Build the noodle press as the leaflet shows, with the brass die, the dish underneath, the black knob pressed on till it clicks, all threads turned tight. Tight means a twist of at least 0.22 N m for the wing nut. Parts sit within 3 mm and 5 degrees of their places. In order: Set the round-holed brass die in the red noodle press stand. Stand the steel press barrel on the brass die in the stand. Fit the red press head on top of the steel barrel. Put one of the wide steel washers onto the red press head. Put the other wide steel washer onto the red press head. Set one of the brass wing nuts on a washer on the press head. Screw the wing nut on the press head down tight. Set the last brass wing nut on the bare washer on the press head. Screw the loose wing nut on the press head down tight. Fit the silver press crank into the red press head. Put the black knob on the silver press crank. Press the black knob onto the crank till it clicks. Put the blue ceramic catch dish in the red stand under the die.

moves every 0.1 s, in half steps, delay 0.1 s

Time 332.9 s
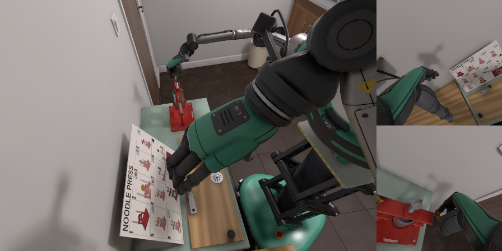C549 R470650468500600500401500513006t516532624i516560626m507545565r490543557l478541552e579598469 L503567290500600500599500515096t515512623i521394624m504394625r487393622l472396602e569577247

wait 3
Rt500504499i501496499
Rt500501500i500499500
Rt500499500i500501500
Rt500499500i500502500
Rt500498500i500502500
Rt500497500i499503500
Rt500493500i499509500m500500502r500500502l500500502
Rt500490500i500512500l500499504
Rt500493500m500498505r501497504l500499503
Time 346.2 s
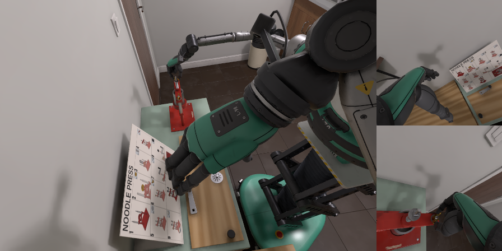C549 R470649468499600500408500539009t510529624i517562625m506543573r490540564l479539558e578601469 L503567290500600500599500515096t515512623i521394624m504394625r487393622l472396602e569577247

R502500501500514500500
R502500501501514498500
R501500504501522498500
R501500504500530500500
R503500503500536500500
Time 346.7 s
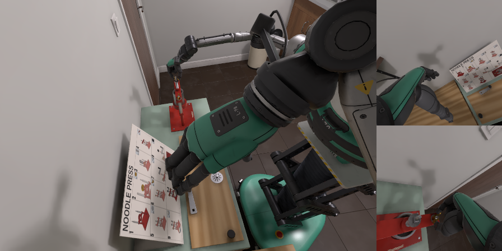C549 R470649468500600500414500552010t510529624i517562625m506543573r490540565l479539559e576600468 L503567290500600500599500515096t515512623i521394624m504394625r487393622l472396602e569577248

R502500501500536500500
R502500501500530500500
R503500503500520500500
R503500503500514500500
R503500503499514498500
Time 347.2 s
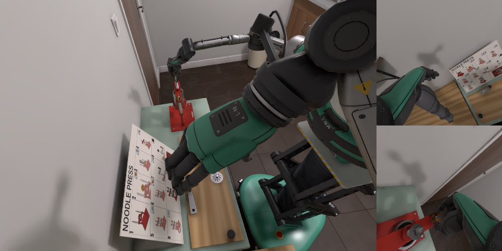C549 R470649468499600500428500570009t509529624i517562625m506543573r490540565l479539559e573602467 L503567290500600500599500515096t515512623i521394624m504394625r487393622l472396602e569577248

R503500503501514498500
R502500501502514499500
R502500501500514500500
R502500501500514500500
R503500503499514498500
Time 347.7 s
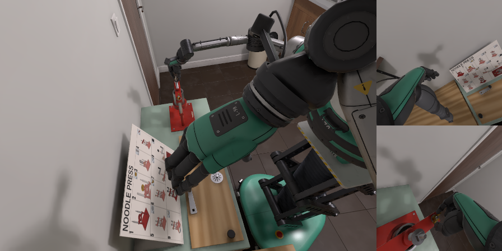C549 R470649468499600500436500577010t508529624i517562625m506543573r490540565l479539559e571602465 L503567290500600500599500515096t515512623i521394624m504394625r487393622l472396602e569577248

R505500503499514498500
R505500503499514498500
R504500501500514500500
R502498501500500500500
hold
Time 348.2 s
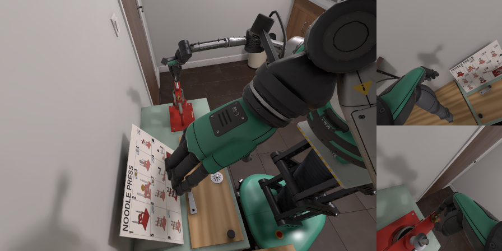C549 R470649468499600500444500583010t508529624i517563625m506543573r490540565l479539559e569603464 L503567290500600500599500515096t515512623i521394624m504394625r487393622l472396602e569577247

hold
hold
hold
R502498501500504500500
R502498501500514500500
R502498501500526500500
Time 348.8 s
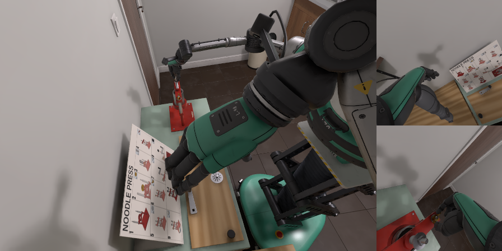C549 R470649468499600500443500582010t509528624i517562625m506543573r490540565l479539559e569603464 L503567290500600500599500515096t515512623i521394624m504394625r487393622l472396602e569577248

R502498501500532500500
R502498501500534500500
R504498499500534500500
R504498499499534498500
R504498501499522498500
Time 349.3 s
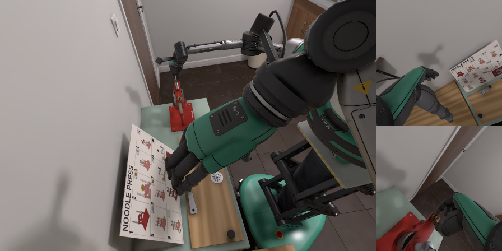C549 R470649468499600500465500594010t507529624i517563625m506543573r490540565l479539559e564605461 L503567290500600500599500515096t515512623i521394624m504394625r487393622l472396602e569577248

hold
R504498501500504500500
hold
hold
R502498499500500500500
hold
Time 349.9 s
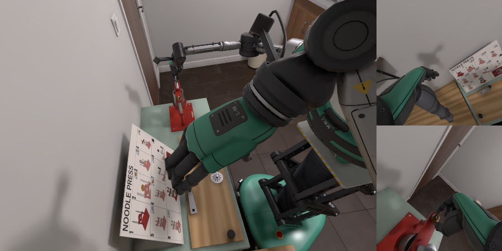C549 R470649468499600500472500596010t507529624i517562625m506543573r490540565l479539559e562605459 L503567290500600500599500515096t515512623i521394624m504394625r487393622l472396602e569577248

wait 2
Ri499502500
Rt508500501i499503500m500500501
Rt508499501i498504500r500500501l500500501
Rt508498501i498505501
Rt509498501
Rt511497501i498506501
Rt512497500i497507500
Rt514497500
Rt515497501i497508501
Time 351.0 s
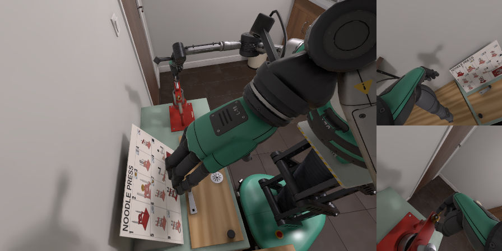C549 R470649468499600500471500596011t507528623i517563625m506543574r490540566l479539560e562605459 L503567290500600500599500515096t515512623i521394624m504394625r487393622l472396602e569577248

Rt516497501i496509501
R502496499500500500500t516497501i495510501
R502498499499496498500t517497501
R502498499499490498500t516497501i495509501
R502498499500480500500t516498501
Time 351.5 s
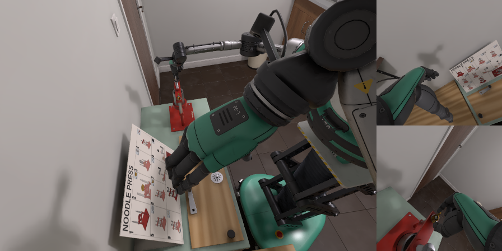C549 R470649469499600499469500595014t512526624i515567625m507544574r490540566l479539560e563605460 L503567290500600500599500515096t515512623i521394624m504394625r487393622l472396602e569577248

R502496499500470500500
R499494498500464500500t514499500i497503500
R497486495500464500500t509500499i500496499
R502472493500466500500t506502499i501494499
R516462492500470500500t497503500i501494500
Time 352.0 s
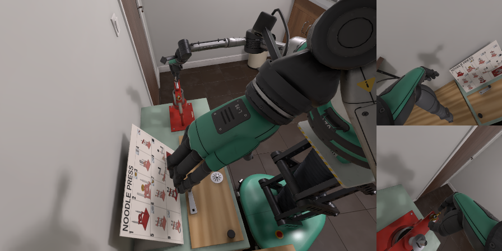C549 R471647469500600500446500584021t526523625i514573626m507544574r490540566l479539560e568604464 L504567290500600500599500515096t515512623i521394624m504394625r487393622l472396602e569577248

R540460481500480500500t490502500
R558470462500490500500t489501500
R566488437
R560504416
R549518402
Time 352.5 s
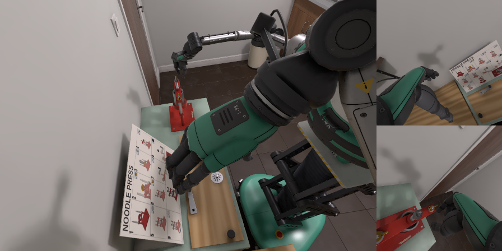C549 R480640461499600500433500575015t516526624i515567626m507543574r490540566l479539560e579599469 L503567290500600500599500515096t515512623i521394624m504394625r487393622l472396602e569577248

R537524397t499500500
R529528393
R525532390
R521532391500502500500e455522477
R517532392e449526470
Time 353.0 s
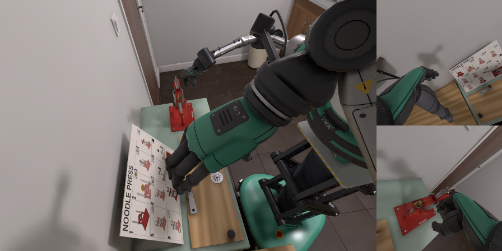C549 R490646435500600500434500575015t515526624i515567626m507543574r490540566l479539560e576602468 L503567290500600500599500515096t515512623i521394624m504394625r487393622l472396602e569577248

R512532391
R512536391
R511536392
R507536393
R504536391
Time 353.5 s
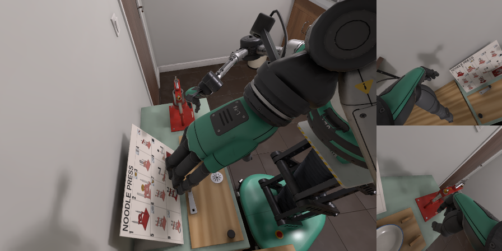C549 R493655408500600500434500575015t515526624i515567626m507543574r490540566l479539560e561610458 L503567290500600500599500515096t515512623i521394624m504394625r487393622l472396602e569577248

R504536391500502500500e443534426
R502538392e448530421
R499536395e453530417
R498538393e460532411
R496538393e465530408
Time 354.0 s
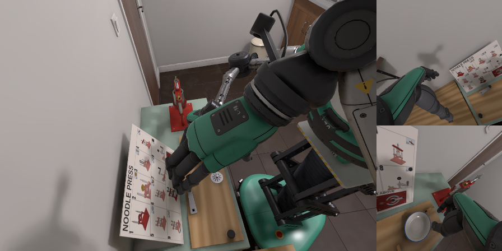C549 R494664381500600500435500576015t515526624i515567626m507543574r490540566l479539560e548619438 L503567290500600500599500515096t515512623i521394624m504394625r487393622l472396602e569577248

R495538394498502501500e470524404
R491538395
R488538393
R484538394
R479540398
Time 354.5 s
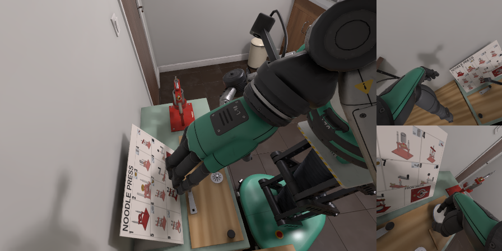C549 R492674354500600500436500577015t515526624i515567626m507543574r490540566l479539560e540625414 L503567290500600500599500515096t515512623i521394624m504394625r487393622l472396602e569577248

R471538408
R468536426
R470530448
R480522472
R489512490
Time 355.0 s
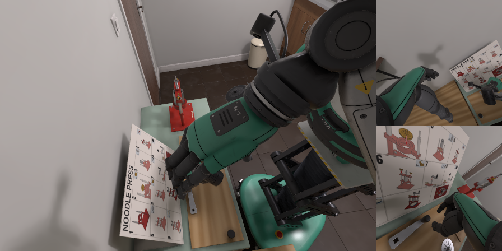C549 R485683333500600500436500577015t515526624i515567626m507543574r490540566l479539560e541627389 L503567290500600500599500515096t515512623i521394624m504394625r487393622l472396602e569577248

hold
R498500501500500500500
R500500500
hold
hold
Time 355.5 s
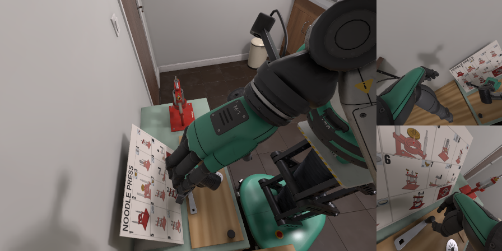C549 R484685332500600500436500577015t515526624i515567626m507543574r490540566l479539560e541627386 L503567290500600500599500515096t515512623i521394624m504394625r487393622l472396602e569577248

hold
R500506500i500501500e500496500
R502514499t500495500i500505500e500498500
R502526499500498500500
R504536499
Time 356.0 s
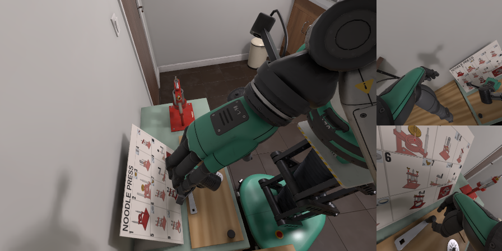C549 R484687332500600500436500577019t515523624i515570626m507543574r490540566l479539560e541626386 L503567290500600500599500515096t515512623i521394624m504394625r487393622l472396602e569577248

R502536499t500499500
R502532499
R500522500
hold
R500502500
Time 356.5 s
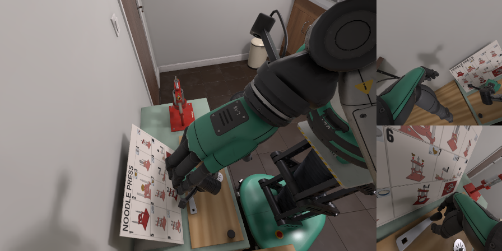C549 R484695332500600500435500576022t515521624i515572626m507543574r490540566l479539560e543629385 L503567290500600500599500515096t515512623i521394624m504394625r487393622l472396602e569577248

hold
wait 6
Rt500506500i500493500
hold
Rt500505500i500492500
Rt500505500i500492500
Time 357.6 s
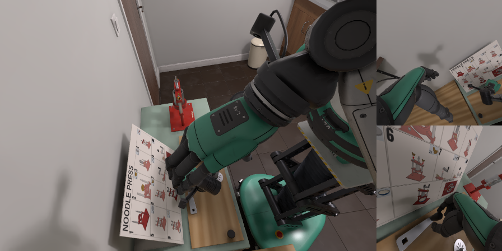C549 R484695332500600500435500576015t515526624i515567626m507543574r490540566l479539560e543629384 L503567290500600500599500515096t515512623i521394624m504394625r487393622l472396602e569577248

Rt500504500i501492500
Rt500504500
Rt500505499i501493498
R499500498t501512496i502486495m500500498r500500498l500500498
Rt502519494i503480492m500500497r500500497
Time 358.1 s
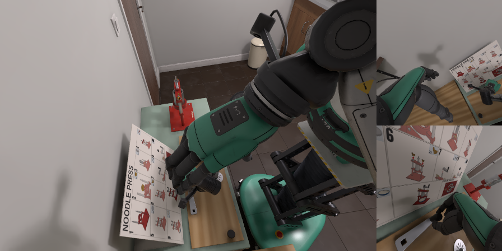C549 R484695332500600500435500576009t515528625i515561626m507543574r490540566l479539560e543629384 L503567290500600500599500515096t515512623i521394624m504394625r487393622l472396602e569577248

Rt502520493m500500497l501500497
R500498500m500500497r500500497
Rt502519494m500500497l501501497
R500496500m500500497r499500497
R500492500
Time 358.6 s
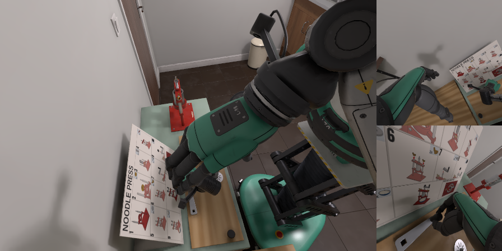C549 R484695332500600500435500576008t515529624i515560626m507544569r491540561l479540555e543629384 L503567290500600500599500515096t515512623i521394624m504394625r487393622l472396602e569577248

R501478504m500500497r500500497l500500498
R500460508
R497442521m500500497r500501497l500500498
R496426538
R495420559m500501498l500501499e478474572
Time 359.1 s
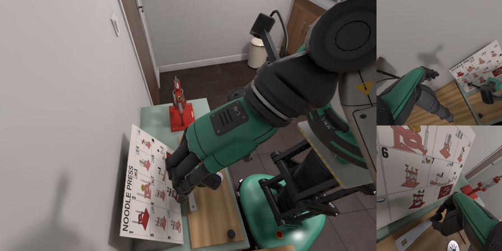C549 R484686334500600500435500576008t515529624i515560626m507544565r490541557l479540552e542628388 L503567290500600500599500515096t515512623i521394624m504394625r487393622l472396602e569577248

R492420572e482472581
R493428583500502500500m500501499r500502499l500501499e487474582
R492432585e495476582
R492436587499502498500e499476581
R491436589499502498500e505474579
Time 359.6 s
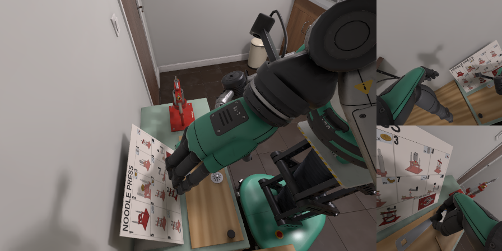C549 R482668353499600500436500577009t515529624i515560626m507545563r490543556l478541551e538622408 L503567290500600500599500515096t515512623i521394624m504394625r487393622l472396602e569577248

R491438591e508474578
R490438596e512472577
R490440596500502500500e516472574
R490442596
R492444593
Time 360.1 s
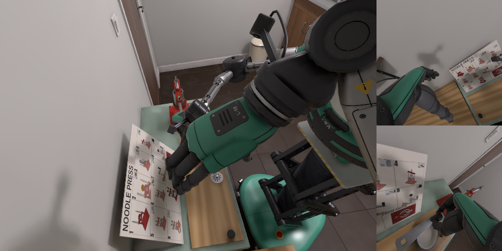C549 R479652376499600499437500577009t515529624i515560626m507545563r490543556l478541551e540615427 L503567290500600500599500515096t515512623i521394624m504394625r487393622l472396602e569577247

R492446593499502498500
R492446593
R490448596
R490448596e533470555
R490450596500502500500e534470551
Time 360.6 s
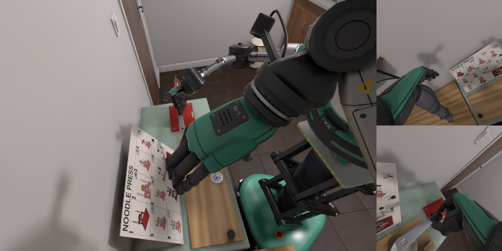C549 R477639400500600499437501578009t515529624i515560626m507545563r490543556l478541551e547609443 L503567290500600500599500515096t515512623i521394624m504394625r487393622l472396602e569577247

R491450598e536472548
R492452602500502500500e534476543
R492450602e536476540
R489452600500502500500
R489456600
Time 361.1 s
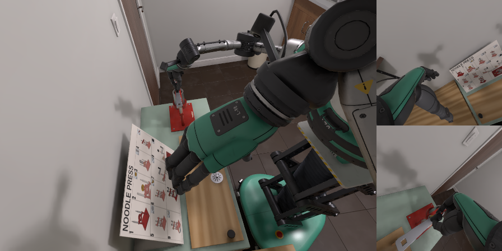C549 R475627425500600498438501579009t515529624i515560626m507545563r490543556l478541551e556602454 L503567290500600500599500515096t515512623i521394624m504394625r487393622l472396602e569577248

R491458600500502500500
R491460600
R491462600
R490470604501502502500
R491480606
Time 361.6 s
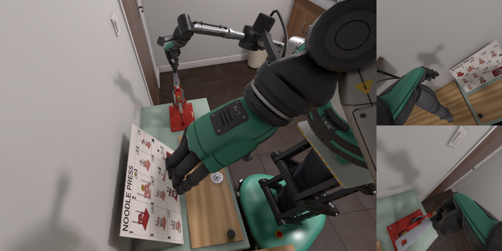C549 R472617450500600498439502579009t515529624i515560626m507545563r490543556l478541551e562598460 L503567290500600500599500515096t515512623i521394624m504394625r487393622l472396602e569577248

R490494596
R491512577
R495520551
R498520525500500500500
R500510508
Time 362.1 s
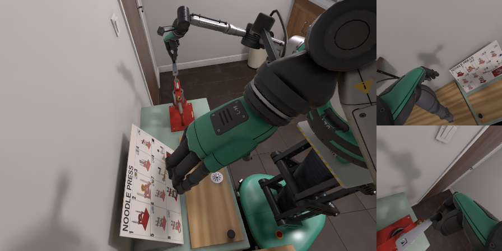C549 R470618470500600498439501580009t515529624i515560626m507545563r490543556l478541551e566597462 L503567290500600500599500515096t515512623i521394624m504394625r487393622l472396602e569577248

R500504500
hold
hold
hold
Rt503519494l501499502
hold
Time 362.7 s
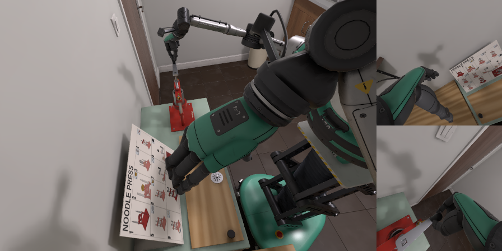C549 R470619470500600498440501580009t515529624i515560626m507545563r490543556l478541551e566598463 L503567290500600500599500515096t515512623i521394624m504394625r487393622l472396602e569577248

hold
Rt502519494l501499501
hold
Rl501499501
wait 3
R501502502498500501500
R499506504498498501500
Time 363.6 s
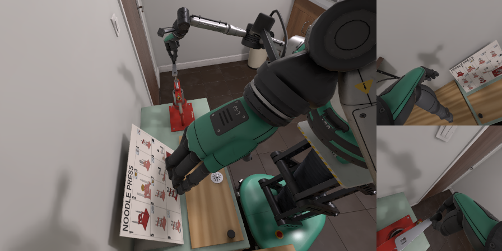C549 R470619470500600498440501580009t516529624i516559626m507545563r490543556l479539553e566598463 L503567290500600500599500515096t515512623i521394624m504394625r487393622l472396602e569577248

R498514507498496501500
R495520505498494501500
R497524505498494501500
R499524502498496501500
R500518500
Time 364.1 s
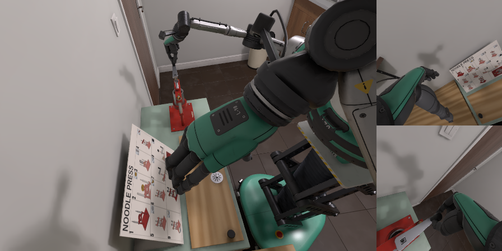C549 R470624472500600496437503577009t516529624i516559626m507545563r490543556l479539553e567599463 L503567290500600500599500515096t515512623i521394624m504394625r487393622l472396602e569577248

R499512498
hold
hold
hold
hold
hold
